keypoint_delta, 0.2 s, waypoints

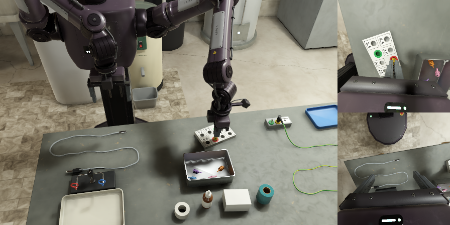R -202 720 784, 0 100 0, 100 0 7, 110. L 184 863 742, -1 100 0, 7 0 -100, 3. Camera 917, 0 71 70, 100 0 0

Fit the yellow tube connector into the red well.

R500500500500500499500500499 L500504500500500504500500496
